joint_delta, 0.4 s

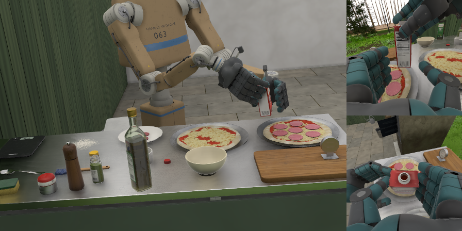R joints 29 0 94 25 -68 72, 706 -53 206, 70 47 -54, 52 -85 -6, 67, tips 0 -48 180, 43 45 183, 14 45 183, -14 45 183, -43 45 183. L joints 28 7 58 97 -55 -13, 686 24 120, 52 -85 -7, -85 -51 -14, 76, tips 0 53 180, 43 -49 184, 14 -49 184, -14 -49 184, -43 -49 184. Torso joints 669. Camera 1755 -1454 741, -71 62 -34, 68 73 -10

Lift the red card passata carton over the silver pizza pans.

R500500501501500500485t500509498i500496499m500495499r500495499l500496499 L508495487500504494491t500495500i500505500m500505500r500505500l500505500
